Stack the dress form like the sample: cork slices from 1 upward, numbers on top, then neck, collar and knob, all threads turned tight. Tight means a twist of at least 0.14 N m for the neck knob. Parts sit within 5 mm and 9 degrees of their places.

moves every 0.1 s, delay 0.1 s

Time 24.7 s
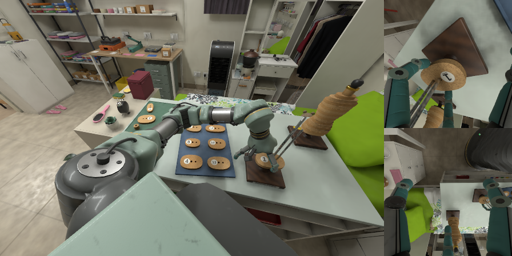C545 R641528247500600500427500569142t500418647i571541647m429541647e614499189 L574617320542590487414544527123t500612626i543478647m458476647e487586352 E543545

Li483504497m513501499
Li481502497m516504497
L499500500
hold
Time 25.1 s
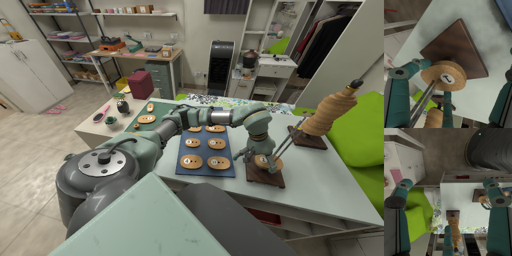C545 R642528247500600500427500569142t500418647i571541647m429541647e614499189 L574619320542590487414544527122t500612626i541479646m458474647e487588352 E543545

L499499500i501499500m498499500
Li518490499m486491500
Li520488498m482488498
Li520488497m482489498
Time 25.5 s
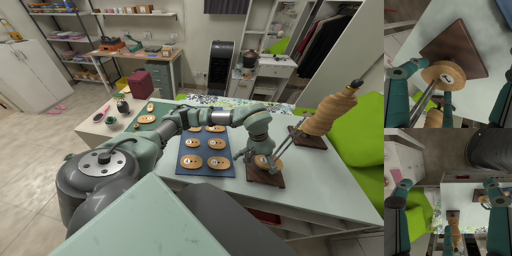C545 R642528247500600500427500569142t500418647i571541647m429541647e614499189 L574619320542590487414544527133t500612626i549475646m451471647e487588351 E543545

Li505495500m495498499
Li496500502m503503501
Li492502502m506505501
Lm505504501
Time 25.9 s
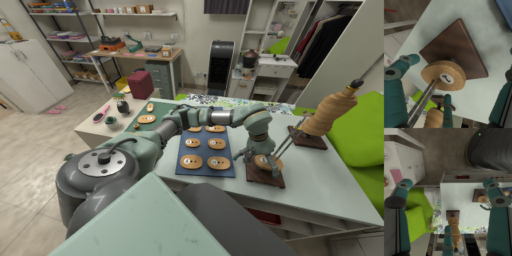C545 R641528247500600500427500569142t500418647i571541647m429541647e614499189 L574619320542590487414544527142t500612626i558467646m443466646e487588351 E543545

Lm503502500
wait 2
L498498500
L495494501
L490488503
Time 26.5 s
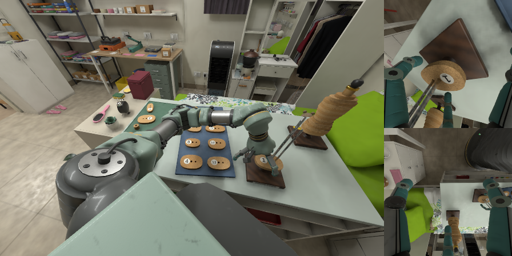C545 R641528247500600500427500569142t500418647i571541647m429541647e614499189 L574619320542590487414544527141t500612626i554469646m447469647e487588351 E543545

L481479508
L472471516500501500500
L461468530502506503500
L456469542504513505500
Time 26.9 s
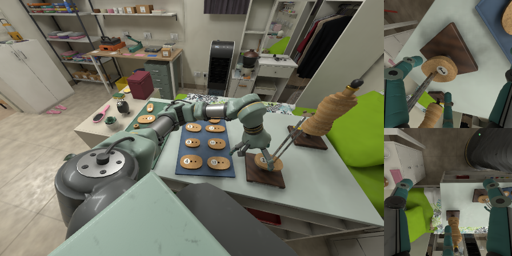C545 R641528247499600500427500569142t500418647i571541647m429541647e614499189 L567612324542590487414544528141t500612626i554469646m447469647e482584354 E543545

L457477553507522508500
L463485559508528510500
L469493562509532510500
L474497563509533510500
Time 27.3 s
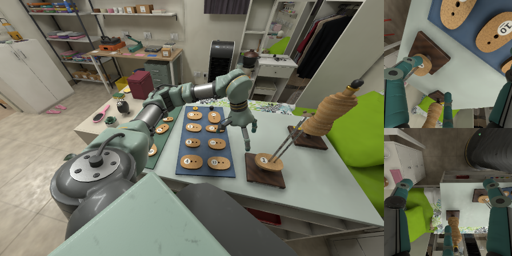C545 R642528247500600500427500569142t500418647i571541647m429541647e615499189 L553605343529595485422532553141t500612626i554469646m447469647e470571360 E543545

L478499563509533508500
L480500563508533507500
L482502563508534506500
L484503563508534505500
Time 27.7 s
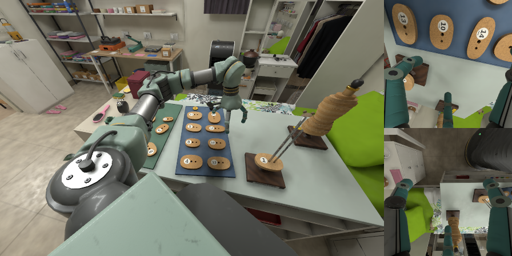C545 R641528247500600500427500569142t500418647i571541647m429541647e614499189 L544605365513598486447519583141t500612626i554469646m447469647e467559361 E543545

L486504564508534505500
L487505564508535504500
L487508564508535503500
L488513562508533502500
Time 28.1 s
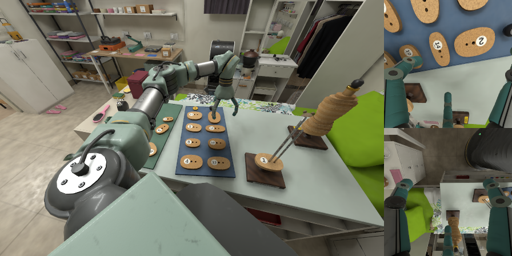C545 R641528247500600500427500569142t500418647i571541647m429541647e614499189 L539607389503600491485510598141t500612626i554469646m447469647e474552361 E543545

L489520555507525502500
L490526544506517501500
L492526527
L495521513
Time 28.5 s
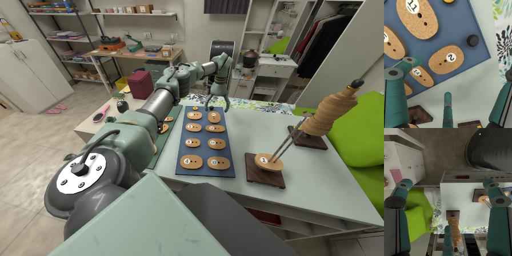C545 R641528247500600500427500569142t500418647i571541647m429541647e614499189 L535614408500600497513503599141t500612626i554469646m447469647e485552358 E543545

L498512503501501500500
hold
hold
hold
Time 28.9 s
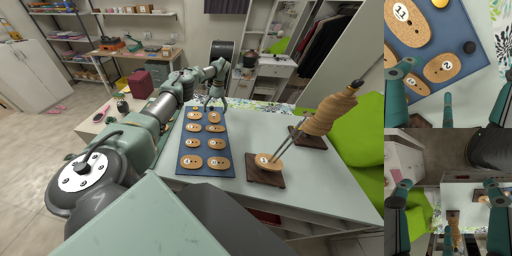C545 R641528247500600500427500569142t500418647i571541647m429541647e614499188 L535619411500600498515502599141t500612626i554469646m447469647e489555357 E543545

hold
hold
L499499496
L500499496
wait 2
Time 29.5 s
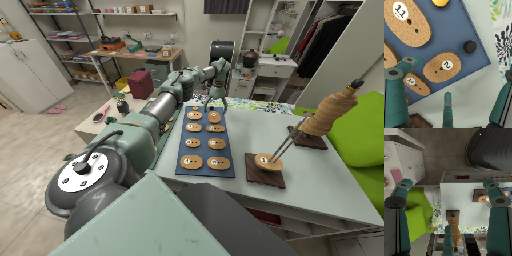C545 R641528247500600500427500569142t500418647i571541647m429541647e614499189 L535619410499600498515502599141t500612626i554469646m447469647e488555358 E543545

hold
L499508497
L499517496
L500524496
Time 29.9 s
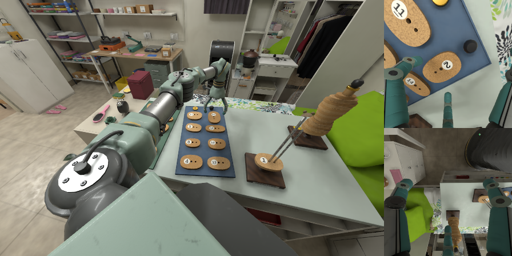C545 R641528247500600500427500569142t500418647i571541647m429541647e614499189 L535620410499600498515502599141t500612626i554469646m447469647e489556358 E543545

L500524497
L499519498
L499513498
hold
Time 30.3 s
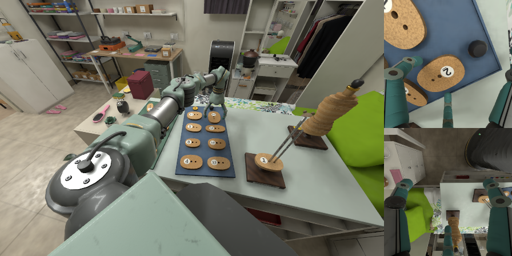C545 R641528247500600500427500569142t500418647i571541647m429541647e614499188 L535629410499600498515502599141t500612626i554469646m447469647e490561357 E543545

hold
L498499498
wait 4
L498497498
hold
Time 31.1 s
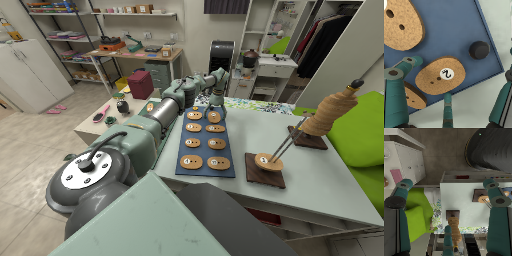C545 R641528247500600500427500569142t500418647i571541647m429541647e614499189 L535630410499600498515502599141t500612626i554469646m447469647e490562357 E543545

hold
hold
Li491505500m509506500
Li486508500m513508500
Li488507500m511507500
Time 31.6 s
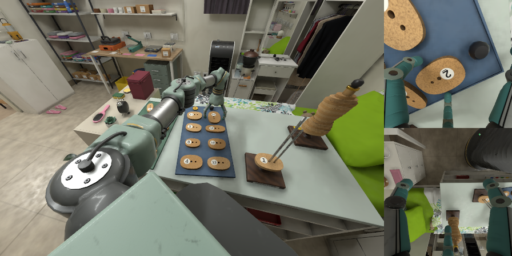C545 R641528247500600500427500569142t500418647i571541647m429541647e614499189 L535630410499600498515502599139t500612626i553469646m448470647e490562357 E543545

hold
Li492504500m507503500
Li488505500m511503499
Li484506499m515504498
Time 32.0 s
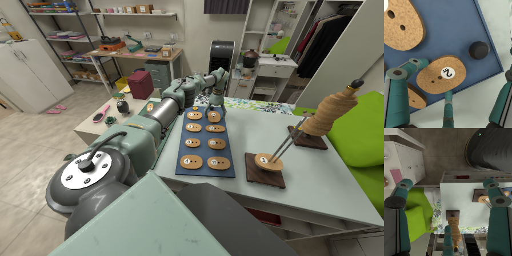C545 R641528247500600500427500569142t500418647i571541647m429541647e614499189 L535630410499600498515502599126t500612626i545476647m455476647e490562357 E543545

Li481505498m518504497
Li479503497m521503497
Li477501496m524503496
hold
hold
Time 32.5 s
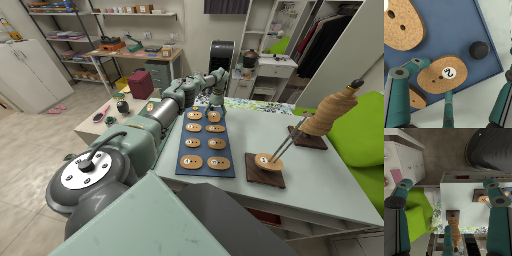C545 R641528247500600500427500569142t500418647i571541647m429541647e614499189 L535630410499600498515502599124t500612626i543478647m456477647e490562357 E543545

L498493497
L499485496
L500470494
L503457489500498500500
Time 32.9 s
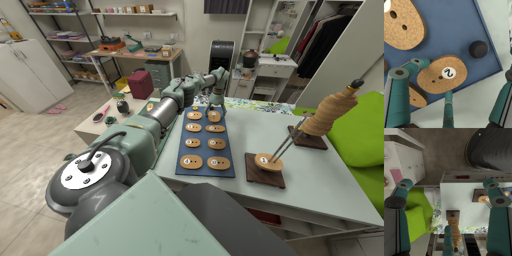C545 R641528247500600500427500569142t500418647i571541647m429541647e614499188 L535628409499600498515502599124t500612626i543477647m456477646e489561357 E543545

L508444479500491499500
L514439467500483500500
L519440455500475500500
L522443449499470500500
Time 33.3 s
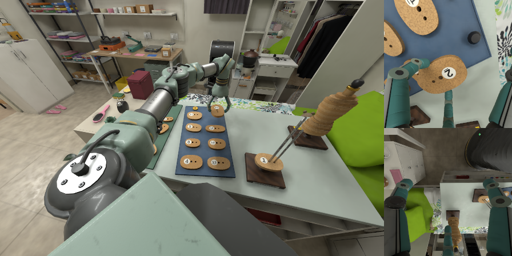C545 R641528247500600500427500569142t500418647i571541647m429541647e614499188 L538611404500600499506501600124t500612626i543477647m456477646e483551359 E543545

L523446445499467500500
L524447445499466500500e507480495
L524447444499466500500
L522446446499466500500
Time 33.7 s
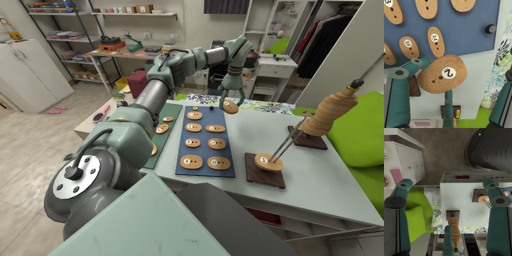C545 R641528247500600500427500569142t500418647i571541647m429541647e614499189 L546591385501600499468501595124t500612626i543477647m456477646e481541359 E543545

L521444447499466500500
L520443447500466500500
L520443447500467500500
L520444446500467500500
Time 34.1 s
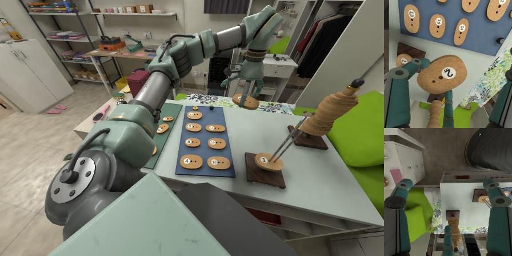C545 R641528247500600500427500569142t500418647i571541647m429541647e614499189 L554572366501600499432501573124t500612626i543477647m456477646e486531355 E543545

L520446445499469500500
L521449443499471500500
L522457439499479500500
L524468437500487500500e533476472
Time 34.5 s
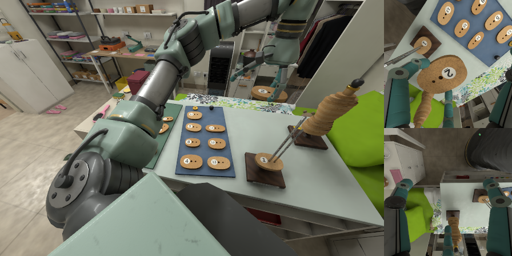C545 R641528247500600500427500569142t500418647i571541647m429541647e614499189 L562553347501600500409501542124t500612626i543477647m456477646e496520348 E543545

L523485441500494500500e530485476
L520499449e527495482
L514508463e521505490
L508509477
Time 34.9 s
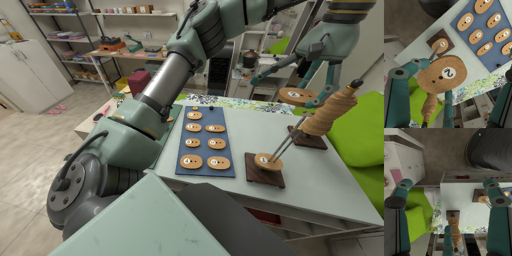C545 R641528247500600500427500569142t500418647i571541647m429541647e614499189 L571546326501600500405501530124t500612626i543477647m456477646e506513340 E543545

L503505490
L500502496
hold
hold
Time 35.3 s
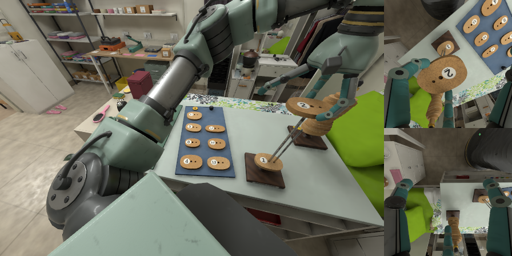C545 R641528247500600500427500569142t500418647i571541647m429541647e614499189 L573548320501600500405501531124t500612626i543477647m456477646e510515338 E543545

hold
hold
hold
L498499501
L498499502
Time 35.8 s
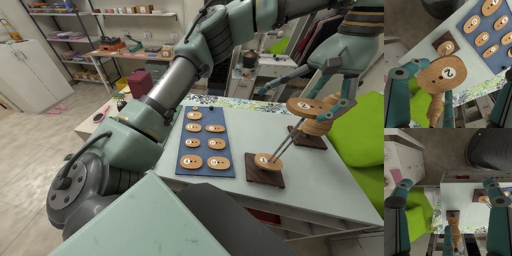C545 R641528247500600500427500569142t500418647i571541647m429541647e614499189 L573548320501600500405501531124t500612626i543477647m456477646e510515339 E543545

hold
L498499501
hold
hold
L499502499499499499500
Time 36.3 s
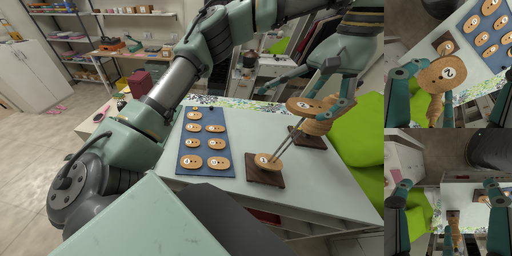C545 R641528247500600500427500569142t500418647i571541647m429541647e614499189 L573549320501600500405501531124t500612626i543477647m456477646e509515339 E543545

L500506498
L500509499
L500510499500499500500
L499510500
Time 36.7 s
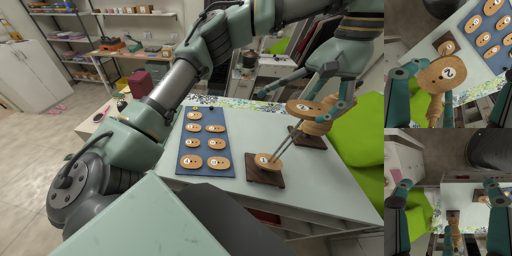C545 R641528247500600500427500569142t500418647i571541647m429541647e614499189 L574550320502600499405502530124t500612626i543477647m456477646e510518340 E543545

L498510499
L498508500
L498506500
hold
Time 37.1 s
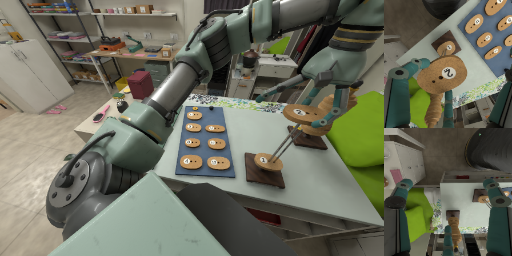C545 R641528247500600500427500569142t500418647i571541647m429541647e614499189 L574554320502600499404502529124t500612626i543477647m456477646e510520341 E543545

hold
hold
L498506499
L498514499
